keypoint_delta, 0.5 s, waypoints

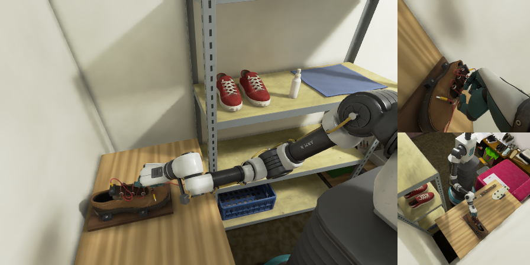R -229 615 471, -40 85 34, -91 -33 -23, 3, tips 18 34 106, 18 61 107, 7 43 74, -10 40 66, -21 39 59. Base. Camera 734, -4 62 78, 100 6 0

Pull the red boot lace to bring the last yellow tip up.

R506514508504502501496498499t500501500i500500500m500501499r500500500l500500500 B500500501
